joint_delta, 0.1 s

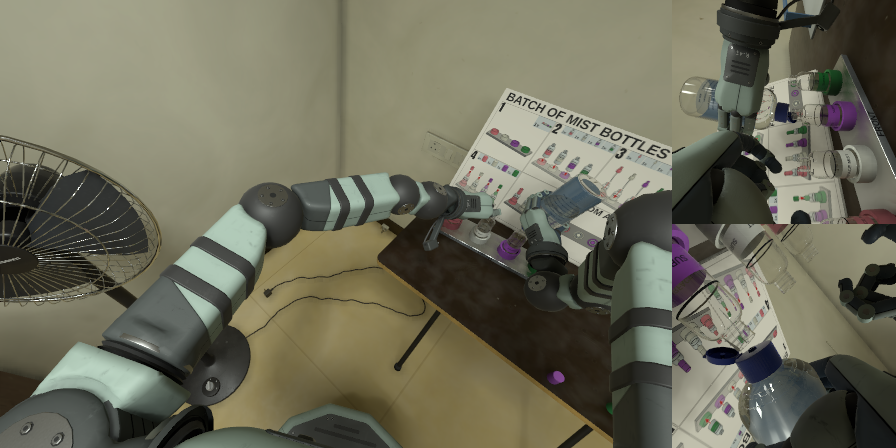R joints 107 7 -21 96 -56 85 -116, 633 -343 164, 74 -67 -1, 65 73 21, 46, tips 13 9 104, 18 69 105, 4 68 105, -10 71 102. L joints 86 -4 76 57 15 5 -123, 628 -190 121, 59 -17 -79, -6 97 -25, 26, tips 13 -13 91, 13 -66 91, 6 -36 62, -8 -33 56. Torso joints 659. Base. Head 13 52. Camera 129 15 649, 60 14 -79, 22 -97 0

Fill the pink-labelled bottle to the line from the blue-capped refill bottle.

R501500500501500499500484t503539489i499478496m500487497r500494499 L500501500501500501500499t500500500i500500500m500500500r500500500 B500500500
